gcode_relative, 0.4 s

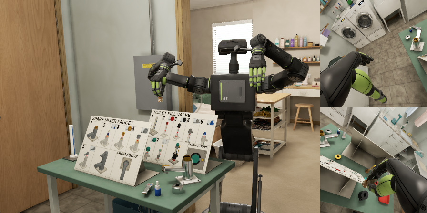R 447 -359 357, 0 1 -100, 93 -38 0, 8, tips 15 35 124, 24 58 125, 6 59 125, -10 42 56, -22 41 51. L 568 162 421, 0 0 -100, -100 0 0, 96, tips 15 12 123, 21 -106 124, 4 -106 125, -13 -107 122, -28 -104 102. Base. Camera 2062 265 572, -92 -36 -16, -36 93 -5

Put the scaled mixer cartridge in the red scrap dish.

T1 G91 G1 X-10.1 Y-113.1 Z-17.6 A-0.2 B0.0 C-10.2 S0.0
T2 G91 G1 X-0.2 Y-1.2 Z0.2
